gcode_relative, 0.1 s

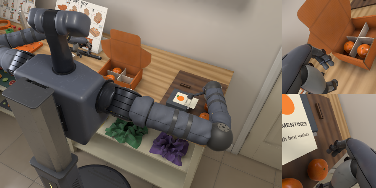R 532 -458 873, 17 -29 -94, 87 50 0, 75, tips 15 2 124, 24 91 126, 6 92 125, -10 40 66, -21 39 59. L 463 258 973, 12 -8 -99, -81 57 -14, 31, tips 15 -24 124, 24 -70 125, 7 -70 125, -10 -40 66, -21 -39 60. Base. Camera -452 -531 1815, 65 31 -70, 45 -89 2

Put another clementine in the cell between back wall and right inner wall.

T1 G91 G1 X0.9 Y-1.3 Z-9.0
T2 G91 G1 X0.0 Y0.0 Z0.0 A0.0 B0.0 C0.0 S30.4
